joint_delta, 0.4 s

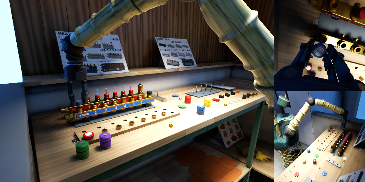R joints 138 -4 -25 78 21 -66 26, 853 -383 1005, -1 0 -100, -78 -62 1, 37. Torso joints 494. Base. Camera 555 281 1218, 6 -97 -25, -100 -6 0

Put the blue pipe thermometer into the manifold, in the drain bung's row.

R485515493476498497494464 B500500500
